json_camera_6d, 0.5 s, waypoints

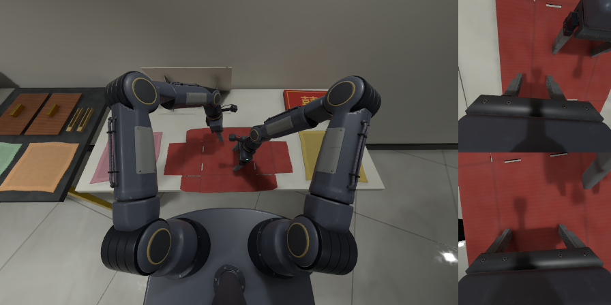R 29 29 857, -42 46 78, 0 -86 50, 100. L -39 -91 863, 17 55 82, -1 83 -56, 50. Base. Head 0 60. Camera 774, 0 -50 -87
{"right": {"position": [0.029, 0.029, 0.857], "rotation": [-0.906, -0.209, -0.367, -0.004, -0.865, 0.502], "gripper": 0.100}, "left": {"position": [-0.039, -0.091, 0.863], "rotation": [0.985, -0.088, -0.147, -0.009, 0.829, -0.559], "gripper": 0.050}, "base": [0.000, 0.000, 0.000], "head": [0.000, 1.045]}

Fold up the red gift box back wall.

{"right": {"position": [0.029, 0.040, 0.842], "rotation": [-0.906, -0.210, -0.369, -0.005, -0.865, 0.503], "gripper": 0.070}, "left": {"position": [-0.038, -0.120, 0.909], "rotation": [0.985, -0.089, -0.147, -0.009, 0.827, -0.561], "gripper": 0.090}, "base": [0.000, 0.000, 0.000], "head": [0.000, 1.044]}
